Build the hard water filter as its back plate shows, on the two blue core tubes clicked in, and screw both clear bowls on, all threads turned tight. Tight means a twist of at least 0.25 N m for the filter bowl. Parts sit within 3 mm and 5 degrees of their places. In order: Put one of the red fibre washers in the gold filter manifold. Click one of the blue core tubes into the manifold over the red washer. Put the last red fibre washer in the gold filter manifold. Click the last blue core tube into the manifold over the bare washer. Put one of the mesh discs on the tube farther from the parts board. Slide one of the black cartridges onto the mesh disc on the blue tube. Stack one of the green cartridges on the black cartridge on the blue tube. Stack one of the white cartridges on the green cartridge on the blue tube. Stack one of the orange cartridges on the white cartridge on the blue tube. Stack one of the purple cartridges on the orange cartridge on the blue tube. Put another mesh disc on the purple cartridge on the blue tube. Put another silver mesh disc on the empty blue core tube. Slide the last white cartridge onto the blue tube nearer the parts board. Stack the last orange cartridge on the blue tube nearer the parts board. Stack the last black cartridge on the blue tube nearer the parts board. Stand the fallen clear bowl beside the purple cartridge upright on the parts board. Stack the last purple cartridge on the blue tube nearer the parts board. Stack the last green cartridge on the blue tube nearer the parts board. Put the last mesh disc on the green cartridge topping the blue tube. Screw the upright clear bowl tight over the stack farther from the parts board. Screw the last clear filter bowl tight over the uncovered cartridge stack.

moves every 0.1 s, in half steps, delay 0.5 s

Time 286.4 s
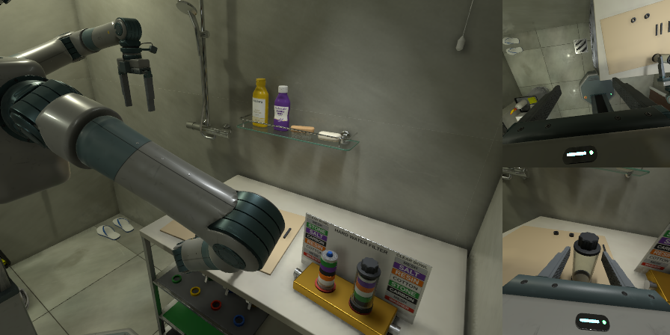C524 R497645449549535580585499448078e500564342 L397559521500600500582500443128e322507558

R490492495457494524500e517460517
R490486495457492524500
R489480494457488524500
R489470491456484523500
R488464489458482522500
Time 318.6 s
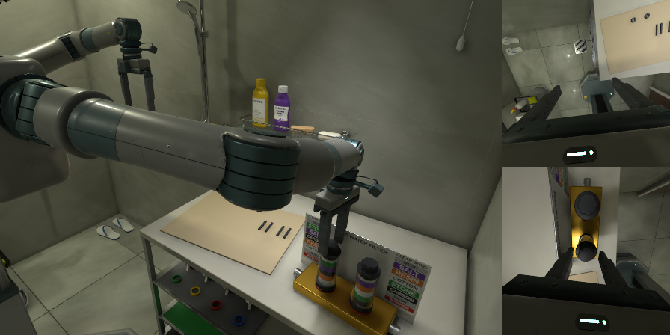C524 R556626404500600500439500421062e504538339 L397559521500600500582500443128e322507558

R497498500500362500500
R497496500500362500500
R497498500500360500500
R497498500500360500500e504494504
R497498500501362499500
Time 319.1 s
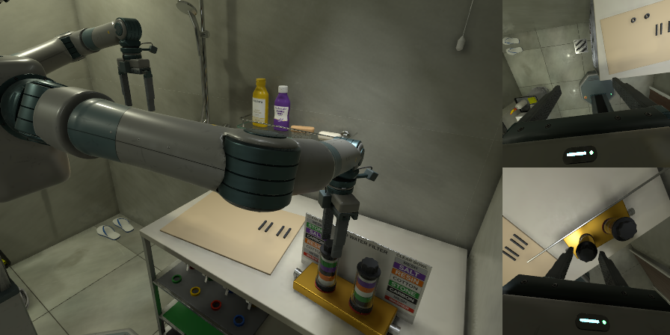C524 R556626404500600500532500405062e504539339 L397559521500600500582500443128e322507558

R499496499501362499500
R497496497500362497500
R499496499499362499500
R497496500499362499500
R497498500500362500500
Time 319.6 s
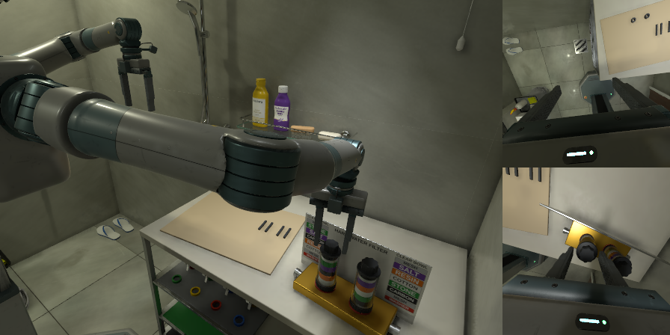C524 R556626404499600500597501475062e504538339 L397559521500600500582500443128e322507558

R497498500500364500500
R497498500500378500500
R497496500500400500500
R497496500500436500500
R497496500500466500500
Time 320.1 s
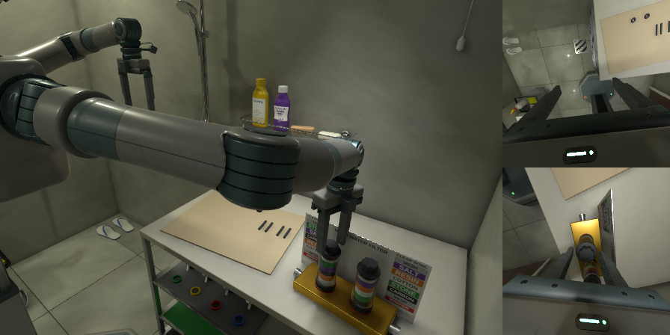C524 R556626404500600500575500566062e504538339 L397559521500600500582500443128e322507558

hold
hold
hold
hold
R497498500500500500460
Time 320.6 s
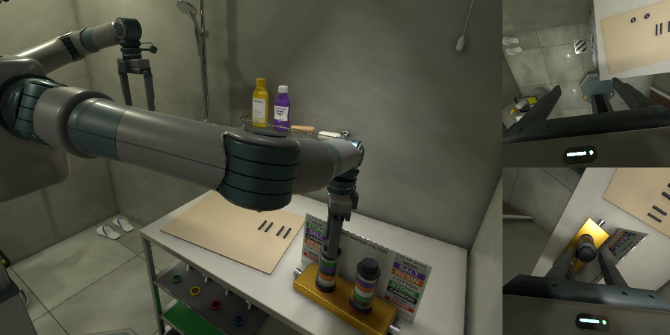C524 R556626404500600500515500599062e504538339 L397559521500600500582500443128e322507558

R497498500500500500460
R497498500500500500460
R497496500501500499490
R497496500501518499490
R497496500501548499490
R497496500501584499500
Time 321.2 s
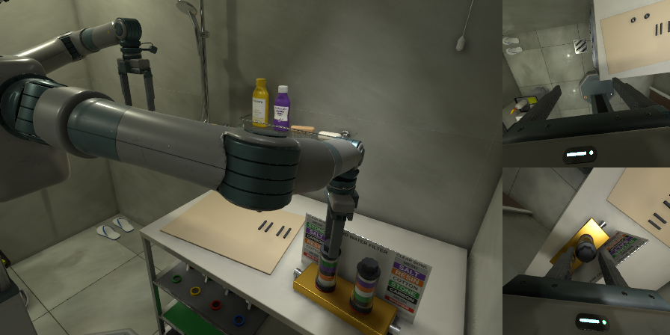C524 R556626404500600500509500600056e504538339 L397559521500600500582500443128e322507558

R497496500501614499500
R497496500501632499500
R497496500501640499500
R497496500501642499500
R497496500500644500500
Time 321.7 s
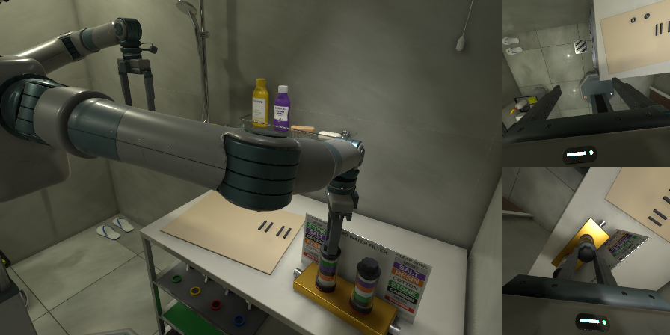C524 R556626404500600500524500597036e504538339 L397559521500600500582500443128e322507558

R496496498499644499500
R496496498499644499500e504496504
R494496500499644499500
R494496500499644499500
R494496500500644500500
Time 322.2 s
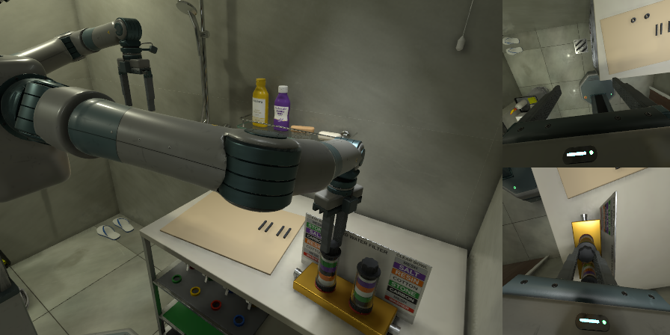C524 R556626404500600500592500539036e504539339 L397559521500600500582500443128e322507558

R494496500500644500500
R494496500500644500500
R494496500500646500500
R494496500500638500500
R494496500500624500500
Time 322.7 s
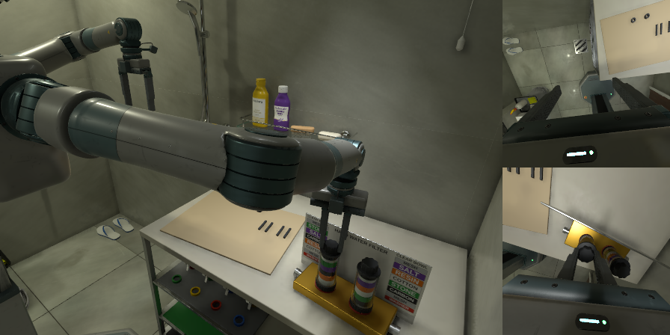C524 R556626404500600500581500442036e504538339 L397559521500600500582500443128e322507558

R494496500500602500500
R493496501500578500500
R493496501500554500500
R493496501500534500500
R493496501500522500500
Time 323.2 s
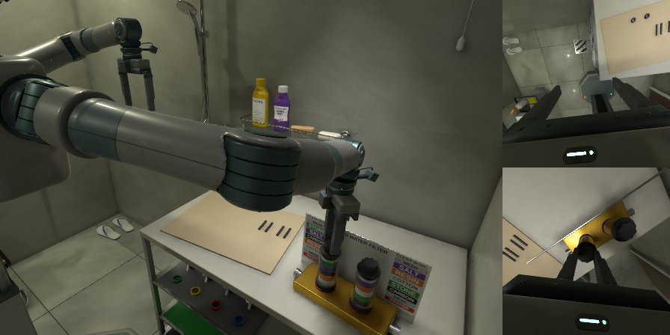C524 R557626404500600500494500400036e504538339 L397559521500600500582500443128e322507558

hold
hold
hold
hold
R496496501501506501519
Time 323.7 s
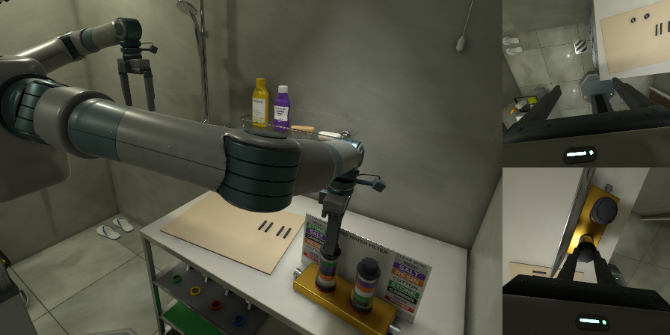C524 R556626404501600500453500412037e503538339 L397559521500600500582500443128e322507558

hold
hold
hold
hold
hold
R496478498e500510500
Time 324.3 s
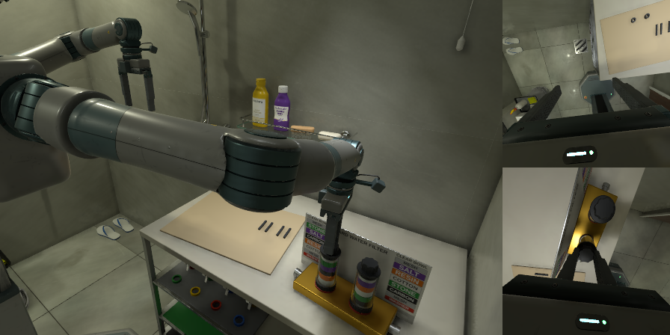C524 R556626404500600500449500414048e504539339 L397559521500600500582500443128e322507558

R493456495
R480434480
R465422464
R449430446
R440444435500500500540
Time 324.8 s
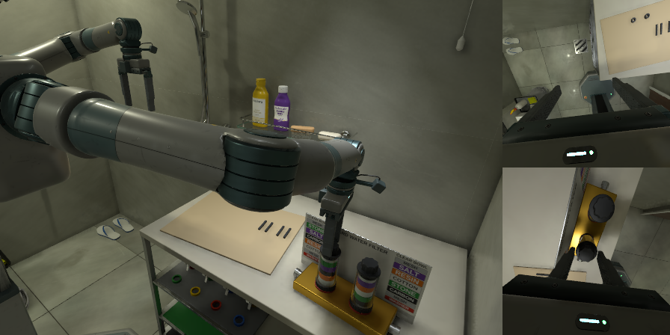C524 R556626404500600501447500415055e503539339 L397559521500600500582500443128e322507558

R445462441500500500540
R457474455499500501540
R475486474499500501533
hold
hold
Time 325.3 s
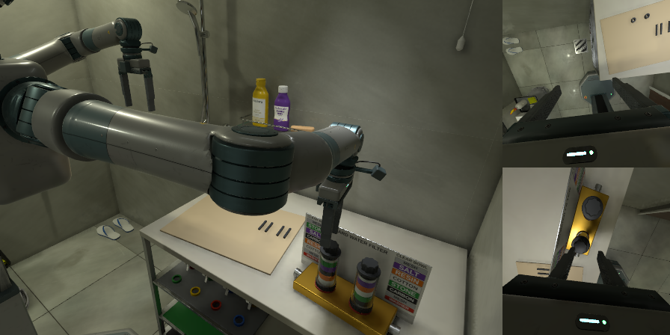C524 R551614398500600501447501415055e498533329 L397559521500600500582500443128e322508558

hold
hold
hold
hold
hold
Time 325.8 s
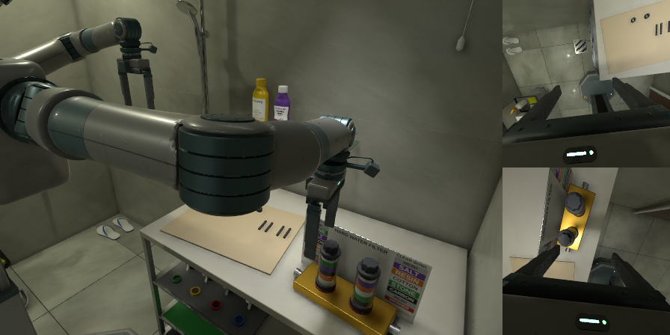C524 R545610391500600500447500415128e494529323 L397559521500600500582500443128e322508558

hold
hold
hold
hold
hold
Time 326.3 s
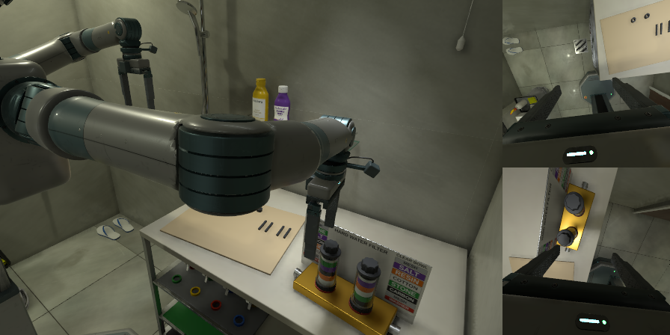C524 R544610391500600500447500415128e494529323 L397559521500600500582500443128e322508558

hold
hold
hold
hold
hold
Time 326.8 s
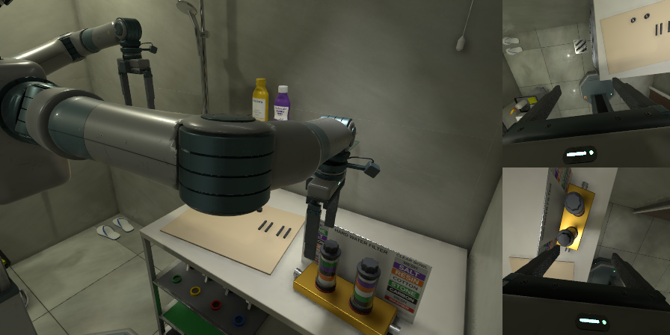C524 R545610391500600500447500415128e494529323 L397559521500600500582500443128e322508558

hold
hold
hold
hold
hold
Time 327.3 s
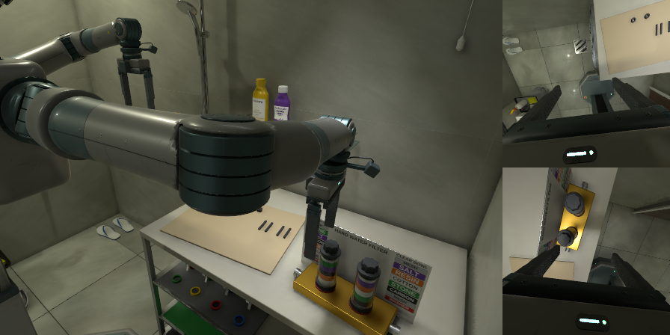C524 R544610391500600500447500415128e494529323 L397559521500600500582500443128e322508558

done
